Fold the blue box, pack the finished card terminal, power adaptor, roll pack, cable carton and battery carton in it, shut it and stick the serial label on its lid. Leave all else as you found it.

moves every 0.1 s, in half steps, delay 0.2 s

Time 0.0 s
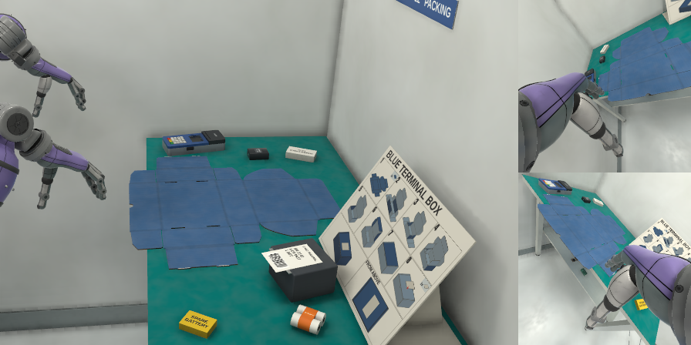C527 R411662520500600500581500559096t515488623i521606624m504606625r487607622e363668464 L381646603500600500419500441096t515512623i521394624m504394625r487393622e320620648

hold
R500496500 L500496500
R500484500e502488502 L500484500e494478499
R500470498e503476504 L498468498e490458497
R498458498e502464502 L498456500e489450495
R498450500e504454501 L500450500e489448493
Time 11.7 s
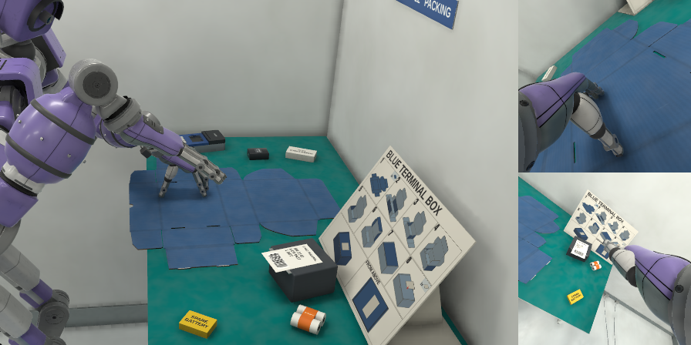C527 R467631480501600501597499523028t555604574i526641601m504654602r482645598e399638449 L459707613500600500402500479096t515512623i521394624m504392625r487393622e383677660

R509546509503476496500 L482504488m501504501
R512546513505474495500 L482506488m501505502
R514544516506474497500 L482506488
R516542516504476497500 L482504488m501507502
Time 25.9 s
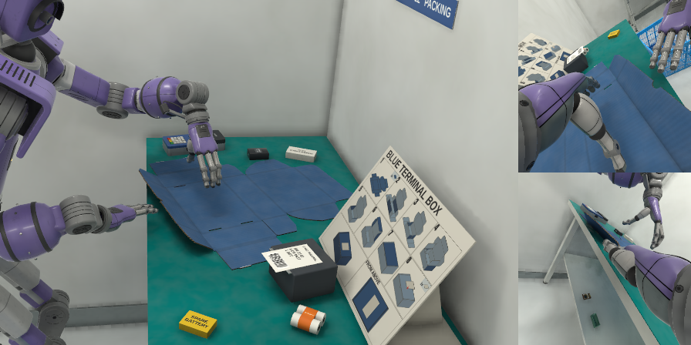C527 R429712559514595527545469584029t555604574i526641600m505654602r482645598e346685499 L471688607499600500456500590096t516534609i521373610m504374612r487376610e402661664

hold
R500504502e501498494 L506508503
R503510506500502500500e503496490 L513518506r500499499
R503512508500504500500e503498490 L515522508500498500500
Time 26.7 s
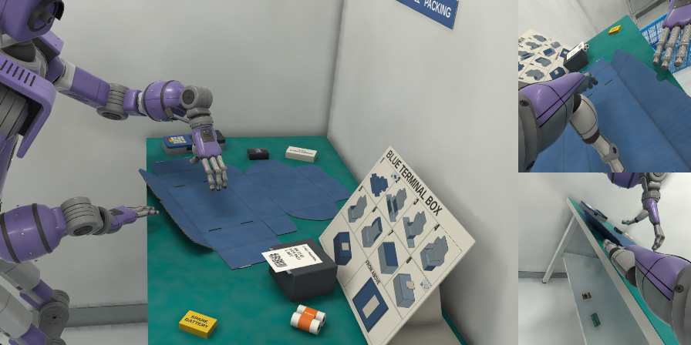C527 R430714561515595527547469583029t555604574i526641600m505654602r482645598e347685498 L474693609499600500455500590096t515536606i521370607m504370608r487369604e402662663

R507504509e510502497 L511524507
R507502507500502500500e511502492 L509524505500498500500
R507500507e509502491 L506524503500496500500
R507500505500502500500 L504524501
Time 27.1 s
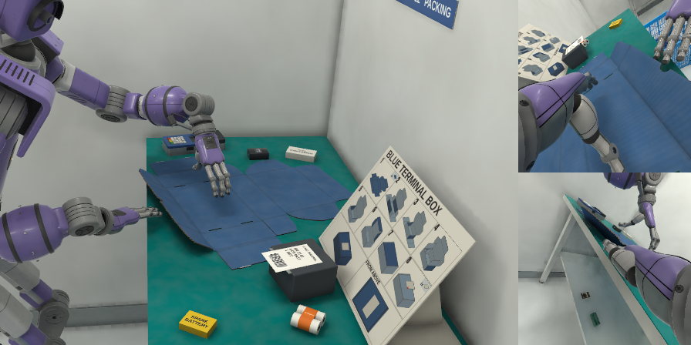C527 R432716562515595526549469582029t555604574i526641600m505654602r482645598e349685498 L476699610499600501454499589096t515536606i521370607m504370608r487369604e402663662

R509502505 L502526500500498500500
R509502507 L502526500
R509500507 L502524502
R509500505 L502524502
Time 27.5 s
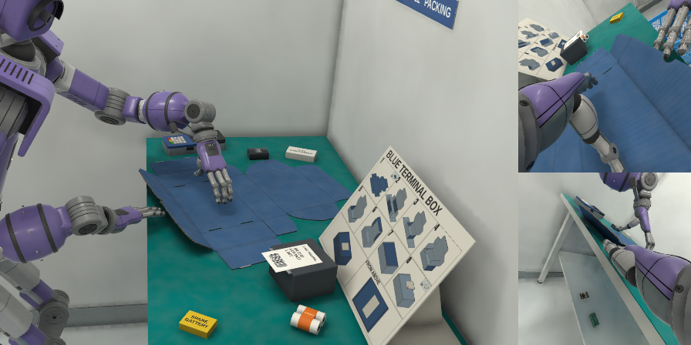C527 R434716564516595526550470581029t555604574i526641600m505654602r482645598e351686498 L477705610499600500453499588096t515536606i521370607m504370608r487369604e401665660

R511500505 L500526500
R513500506i500500499 L500526500
R513500506 L500528498
L500518498
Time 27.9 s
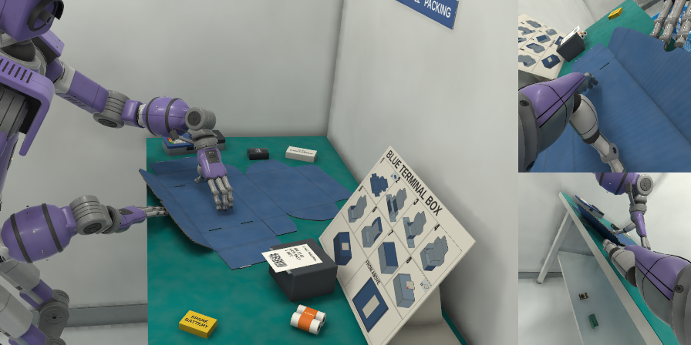C527 R436716565516595526550470581029t555604574i526641600m505654602r482645598e353687499 L478710611499600500452499588096t515536606i521370607m504370608r487369604e401666659

Ri500500499
R502500500i501504495r500501499 L498510500m500501502
Ri501505494
Lm500502502
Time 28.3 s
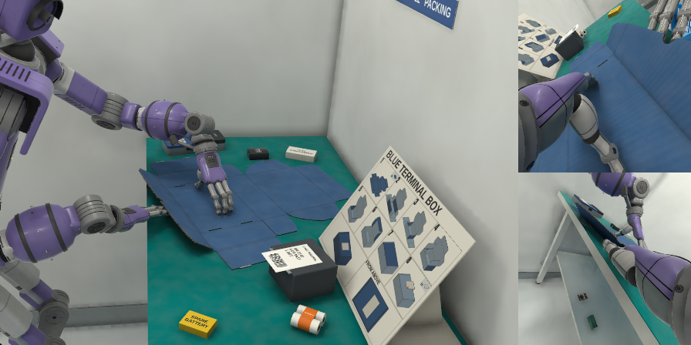C527 R437716565516595526550470581027t555604574i526638603m505654602r483644598e354688500 L478712610501600499452501588096t515537606i521370607m504369607r487369604e400667659

R504494501 L498512500
R506486501498500500500r500501498 L498514500t501500501m500502503
R508482501496500503500r499501498 L498514500m499503503
R508482503496500503500r499502497
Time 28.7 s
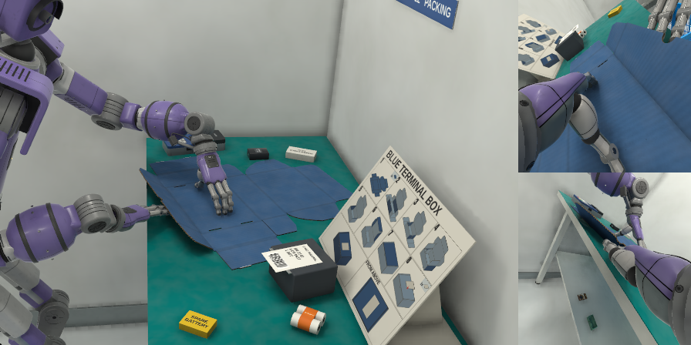C527 R437715566515595525550470582028t555604574i526641600m505654602r483644599e355688500 L478712610501600499452501588096t515537605i521370607m504368607r487369604e400667659

R509482505496500503500 Lm499503503
R509482505496500501500r499503496 Lt500499501
R509482505496500501500r499504496
R509482505498500502500
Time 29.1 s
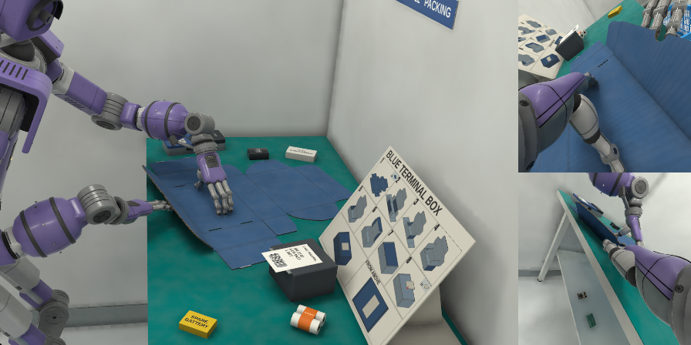C527 R439711566513597522550474583028t555604574i526641600m505654602r483642600e359690502 L478712610501600499453501588096t515537606i521370607m504369607r487369604e400667659

R511484505498500502500r499505495 Lm499504504
R513484504496500501500r499505494e530506496
R515486506496500501500e535504489
R517486506498500502500e535504489
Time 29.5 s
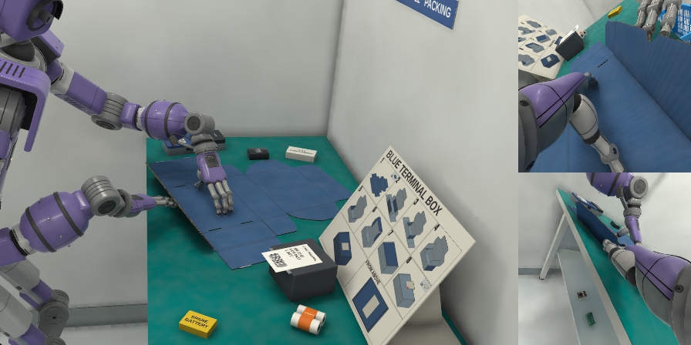C527 R440708567511598519551478583028t555604574i526641600m505653603r483642601e365691503 L478712610501600499453501588096t515537606i521370607m504369608r487369604e400667659

R517486506498500502500r498507492 Lt501499501
R517486508498500500500m499501499r498507491 L498516500m499505503
R517488510498500500500r497508491
R517488508498500500500r497506492
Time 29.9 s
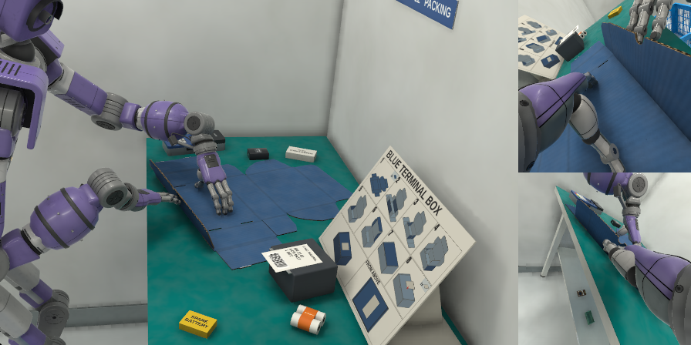C527 R443705568509598516551482584028t555604574i526641600m505653602r484642601e372692502 L478712610501600499453502588096t515537606i521370607m504369608r487369604e400667659

R517490508496500501500r497508490 Lt500498502
R517492508496502503500 L498516500503498504500
R517494508498502502500r497507490
R517496508498500502500r496506492 Lm499505504
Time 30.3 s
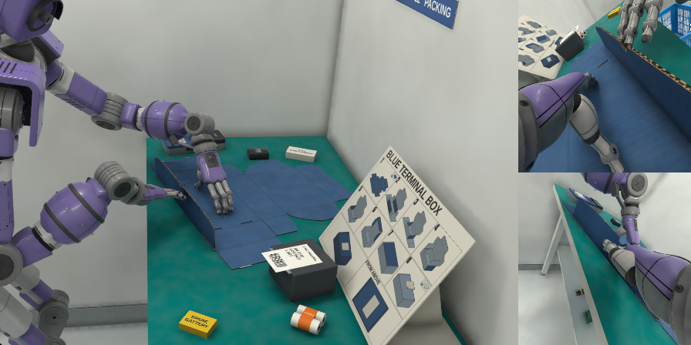C527 R446703569508599513551484584029t555604574i526641600m504654602r483645597e378693505 L478712610501600499452502588096t515537606i521370607m504369608r487369604e400667659

R517498508496500503500r496504494 Lt501498502
R519498510496500503500r496504494
R519498510496500503500r497503496
R517498510496500503500
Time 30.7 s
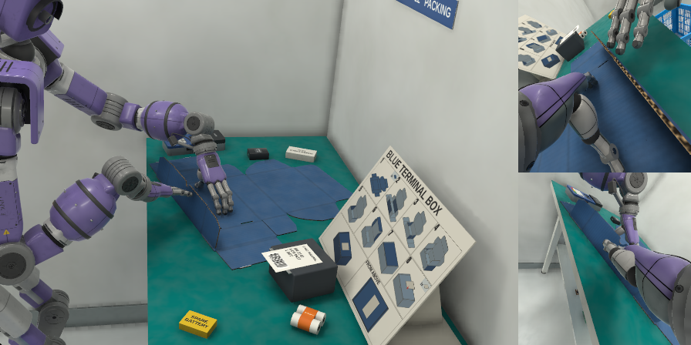C527 R449702571506599511551488585029t555604574i526641600m504654602r482647594e383694507 L478712610501600499452502588096t515537606i521370607m504369608r487369604e400667659

R517498510496502503500r497503496 Lm499506504
R515500508496502503500e526498501
R511502505
Rr498501499
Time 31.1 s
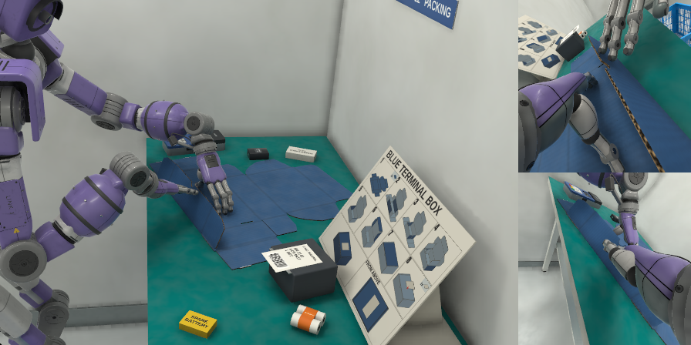C527 R452702573505600508552491585029t555604574i526641600m504654602r482649593e388693509 L478712610501600499452502588096t515537606i521370607m504369608r487369604e400668659

R504502501r498500500
Lt501497503
Rr498499501
R499504496
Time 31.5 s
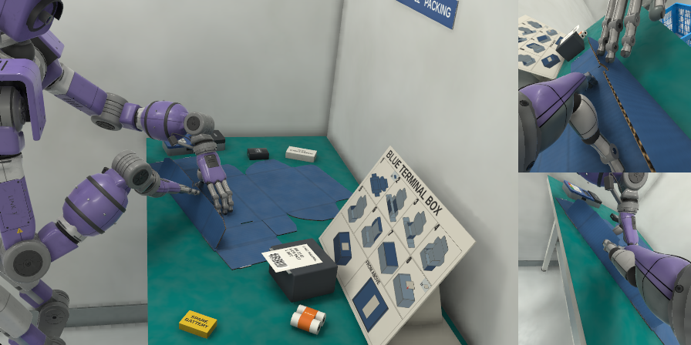C527 R452702573505600508552490585029t555604574i527641600m504654602r482648594e389693509 L478712610501600499452502588096t515537606i521370607m504369608r487369604e400668659

R494504489498498502500r498499501
R490504485r498498502 Lt502497503
R488504485
R488502485500500502500r499499499 Lm498507504
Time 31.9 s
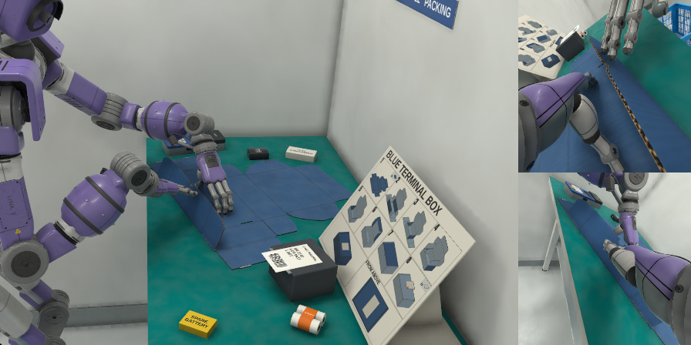C527 R451702571505600508551490586029t555604574i527641600m504654602r482646597e388693507 L478712610501600499452502588096t515537606i521370607m504369608r487369604e400668659

R488500485500498500500r499501498
R486500486r499501497
R486498486r499502496
R486498484500500502500r499503494
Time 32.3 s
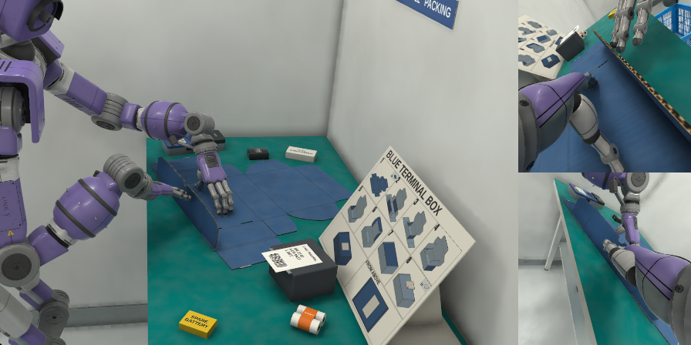C527 R447702568506599508550490586029t555604574i527641600m504654602r482642601e384693503 L478712610501600499452502588096t515537606i521370607m504369608r487369604e400668659

R486498484r499504493
R486500484500498500500r499505491
R488500485r499506492
R493500493i500500499r500503496
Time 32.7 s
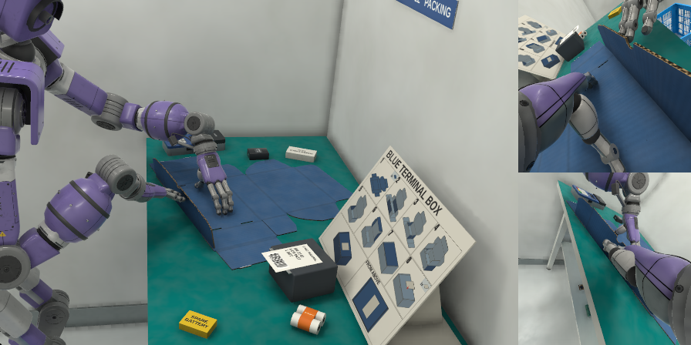C527 R444701564505599509549490586029t555604574i527641600m504654602r481645598e381692499 L478712610501600499453502588096t515537606i521370607m504369608r487369604e400668659

R498500498r501498502 Lt501496503
Rr501497504
Ri500504495
hold
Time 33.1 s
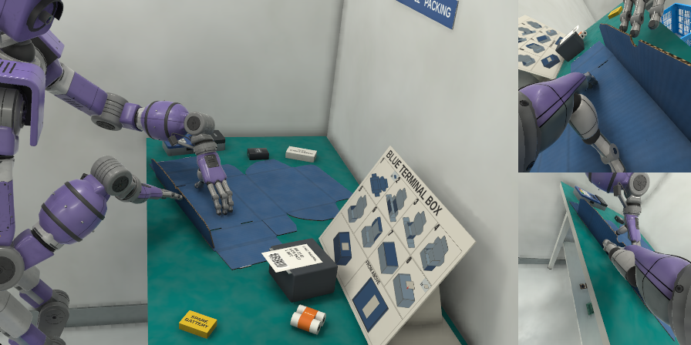C527 R442701563505599509549490587028t555604574i526639602m504654602r482646596e379692498 L478712610501600499453502588096t515537606i521370607m504369608r487369604e400668659

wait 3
R502502500
hold
hold
R509500507
R516500514498500502500
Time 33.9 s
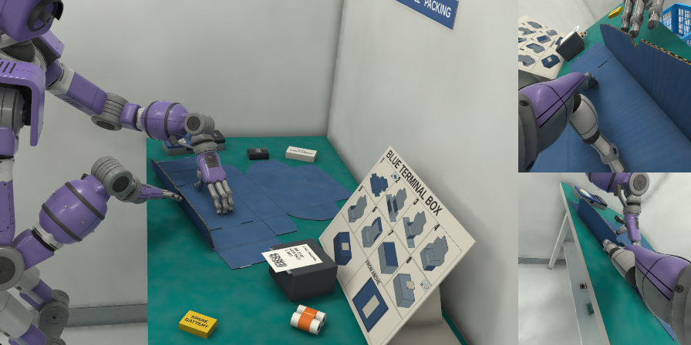C527 R442701563505599509549490587028t555604574i526641601m504654602r482645597e379692498 L478712610501600499452502588096t515537606i521370607m504369608r487369604e400668659

R518500516 Lt501496503
R518500514498500502500
R518500514
R518500514496500503500
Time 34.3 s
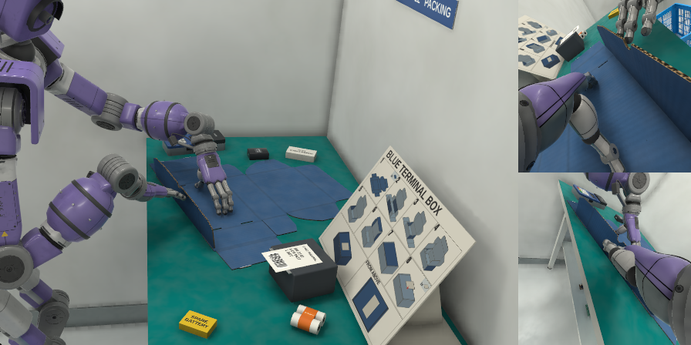C527 R446701566504600507549492587028t555604574i526641601m504654602r482645598e384692501 L478712610501600499452502588096t515537605i521370607m504370608r487369604e400668659

R518500512494500503500
R519502510492500503500 Lm499507503
R519502510493500505500
R519500510493500505500
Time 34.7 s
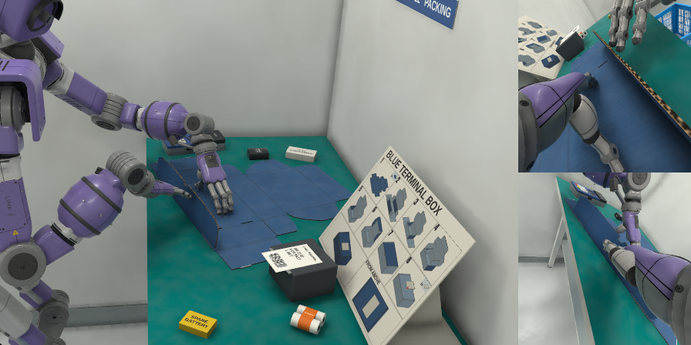C527 R449701568503600504549495587028t555604574i526641601m504654602r483645597e390692504 L478712610501600499452502588096t515537605i521370607m504370608r487369604e400668659

R520502512491500505500 Lm499507504
R520502512489500508500
R520502512487500508500
R518504512487498508500 Lm499507505
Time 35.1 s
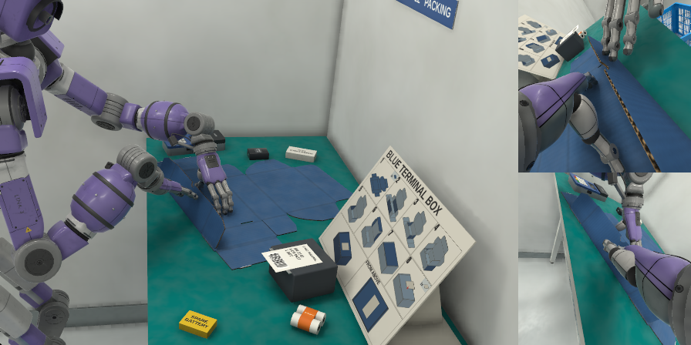C527 R453701570499600498549502587029t555604574i526641601m504654602r483645597e397692508 L478712610501600499452502588096t515537605i521370607m504370607r487369604e400668659

R518504512485498510500
R515504510485500510500e542486515
R511504507m500501499r500499500
Rm500501499
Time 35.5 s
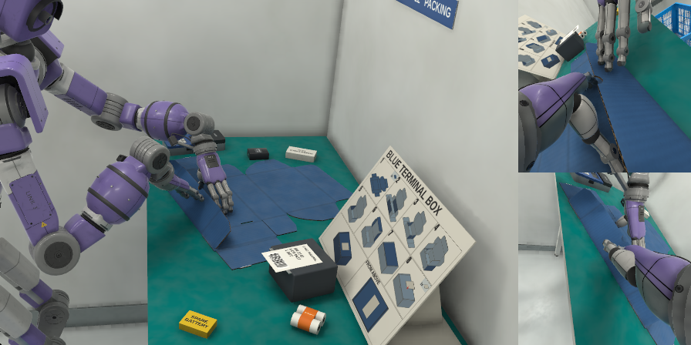C527 R456701572494599488549513586028t555604574i526641601m504654602r482645597e406689512 L478712610501600499452502588096t515537606i521370607m504369608r487369604e400667659

R502506502496500503500
Rr500501500
R502504500498500502500r500500501 Lm499507505
R489498493508500497500r500500501
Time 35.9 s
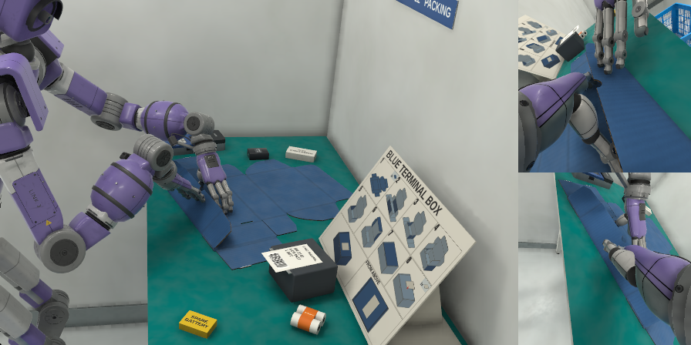C527 R456701572494599488549514586028t555604574i526641600m505654602r482645597e407689512 L478712610501600499452502588096t515537606i521370607m504370608r487369604e400667659

R476492483515500492500 Lt501497503
R468490470515496492500m499501498r500500499
R465490462513494494500m500501499r500501499
R466488456512494496500m500500499r499501498
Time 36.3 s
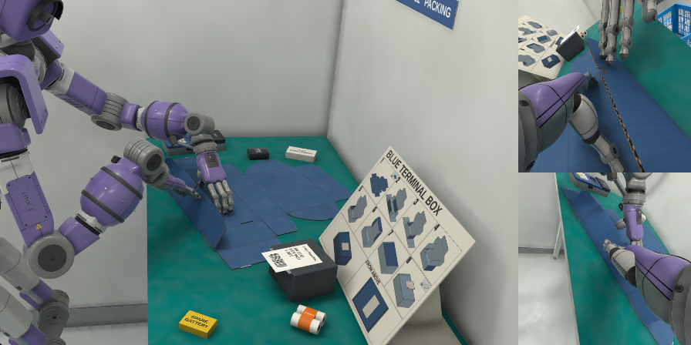C527 R451698568500600498547502588029t555604574i526641600m504655601r483644598e399691506 L478712610501600498452502588096t515537606i521370607m504369608r487369604e400667659

R470486454510492497500m500498502
R486484455510490497500m500498502r499500500
R505482459510490497500r500500501 Lm499507504
R525478460508490497500r500500501
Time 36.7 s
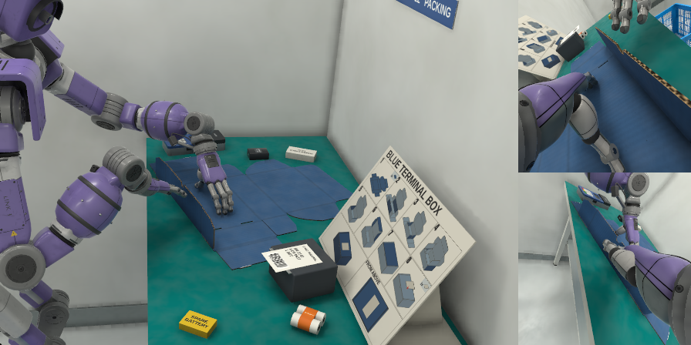C527 R446695560503600506543494590028t555604574i526641600m504653602r482645597e390689495 L478712610501600499452502588096t515537606i521370607m504370608r487369604e400667659

R537476461506488497500
R547474460506488499500r500500499e536484481
R551478459506488499500r500501499
R549484461508488497500r500500499
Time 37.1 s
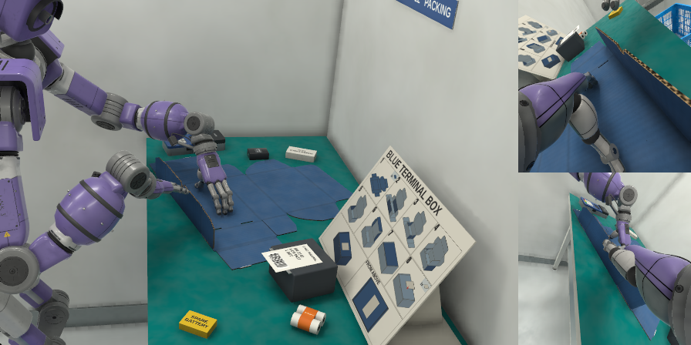C527 R453690551504599512534487593028t555604574i526641600m504653602r482645598e394686489 L478712610501600499452502588096t515537606i521370607m504370608r487369604e400667659

R549490457508488497500
R547498456506490499500r500499501
R547502456504490499500
R549506455502490500500e529486492
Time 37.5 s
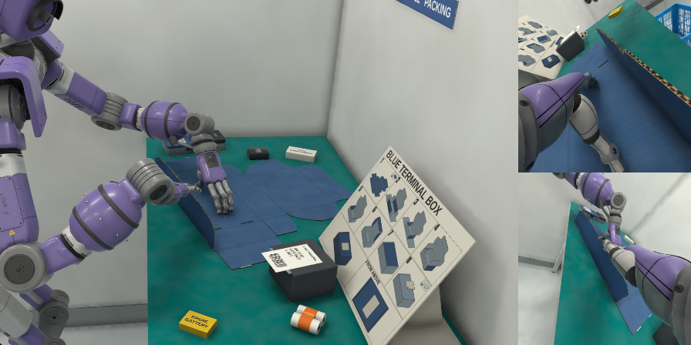C527 R464688541504598518525481595028t555604574i526641600m504653602r482645597e400682485 L478712610502600499452502588096t515537606i521370607m504370608r487369604e400667659

R547508458502490500500 Lm498507503
R545508462502490500500 Lt500496503
R545508462504490499500
R547510458504490499500
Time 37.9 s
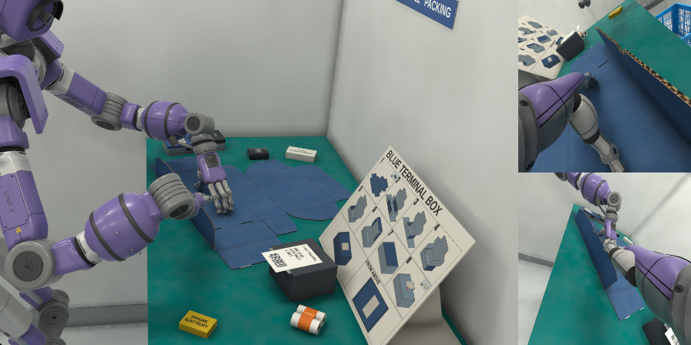C527 R473689533503598521518479596028t555604574i526641600m504653602r482645598e407678483 L478712610501600499452502588096t515537606i521370607m504370608r487369604e400668659

R547514456502490500500
R547518458502490498500
R549522457502490498500
R553526455502490500500 Lt501496503
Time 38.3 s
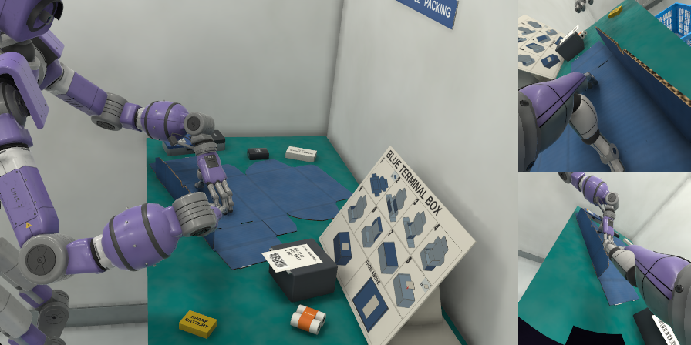C527 R483691523502597524510476597028t555604574i526641600m504653602r482645598e415673482 L478712610501600499452502588096t515537606i521370607m504370607r487369604e400668659

R549524459502490500500 Lm499507505
R533514475
R511506492
hold
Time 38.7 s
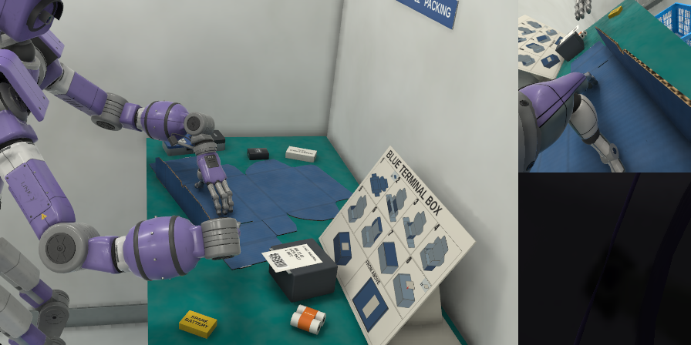C527 R492696515500597526503474597028t555604574i526641600m504653602r482645598e424667483 L478712610501600499452502588096t515537606i521370607m504370608r487369604e400667659

hold
R502500500500500500500 L492516499503500504500
L486516498503502504500
L481516496t501497503
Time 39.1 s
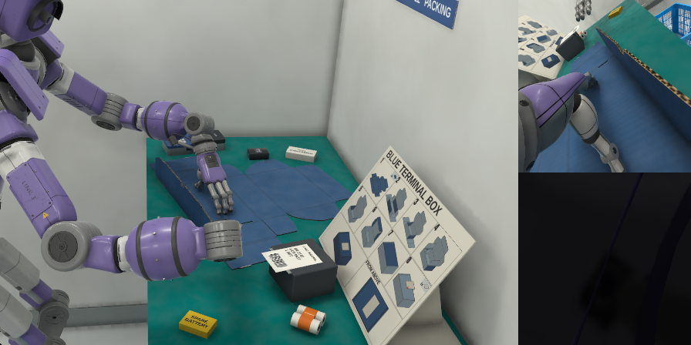C527 R492696515501597526503474597028t555604574i526641600m504653602r482645598e424667483 L477712610502600499453502588096t514536606i521370607m502369608r487369604e400668659

L477516495503504506500
L475514495t505498502
L475514495503504504500t506498502m504507505
L477514495503504504500t507498502
